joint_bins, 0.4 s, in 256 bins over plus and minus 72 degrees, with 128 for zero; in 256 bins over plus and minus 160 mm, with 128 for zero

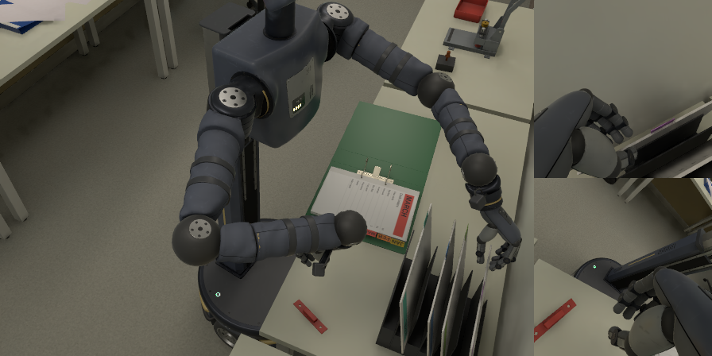R joints 78 66 -93 117 -74 92 47, 348 -275 949, 15 15 -98, -99 -1 -16, 16, tips 15 31 124, 21 62 125, 4 63 125, -13 63 121, -27 65 109. L joints 74 5 -74 63 46 -64 72, 685 -77 1003, -2 -34 -94, -99 -10 5, 12, tips 15 -33 124, 21 -60 125, 4 -60 125, -13 -61 121, -27 -63 109. Torso joints 748. Base. Camera 649 -904 1990, -39 56 -73, 82 58 0

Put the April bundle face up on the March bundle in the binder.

128 128 128 128 128 128 128 43 128 128 128 128 128 128 128 128 128 128 128 128 128 128 128 127 128 128 127 128 129 128 35 128 128 128 128 128 128 128 128 128 128 128 128 128 128 128 128 128 128 128
